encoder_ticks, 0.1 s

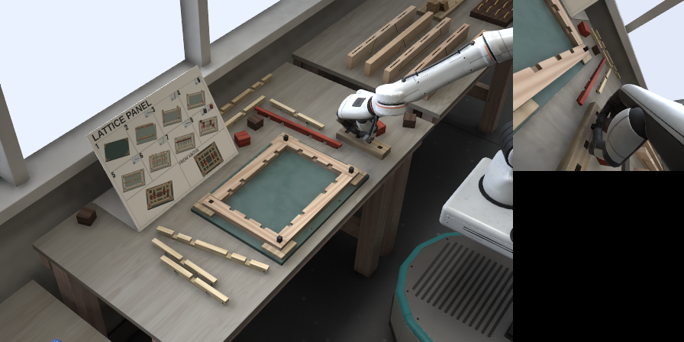R joints -36 -1 127 -72 58 51, 507 137 21, 0 -42 -91, 100 -2 1, 0, tips 24 50 155, 26 80 158, 9 62 105, -14 57 94, -30 56 85. Torso joints 324. Base. Camera -255 1600 1318, 47 -58 -67, -78 -62 0
1637,2038,3494,1225,2708,2624,0,24,50,155,26,80,158,9,62,105,-14,57,94,-30,56,85,324,0,0,2048

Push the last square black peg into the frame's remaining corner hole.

1637,2038,3494,1225,2708,2624,0,25,53,153,27,76,155,9,61,102,-14,57,91,-30,56,82,324,0,0,2048
